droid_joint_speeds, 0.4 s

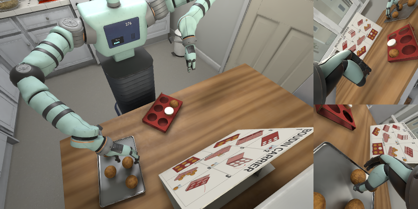R joints 87 61 -91 72 132 -36 -45, 658 -248 47, 20 -7 -98, 49 87 3, 56, tips 13 4 105, 18 74 106, 4 72 106. L joints 118 88 -111 141 61 -58 95, 454 195 163, 13 1 -99, -94 33 -12, 0, tips 17 -37 68, 15 -39 104, 6 -36 62. Torso joints 185. Base. Camera 890 -211 629, -56 27 -78, 49 87 -5

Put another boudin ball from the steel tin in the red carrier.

[-0.04, -0.03, 0.02, -0.03, -0.01, 0.02, -0.03, 0.46, 0.000, 0.011, 0.000, 0.000, -0.012, 0.000, 0.000, -0.014, 0.000, 0.00, 0.00, 0.00, 0.00, 0.00, 0.00, 0.00, 1.00, 0.000, 0.000, 0.000, 0.000, 0.000, 0.000, 0.000, 0.000, 0.000, 0.000, 0.000, 0.000, 0.000]
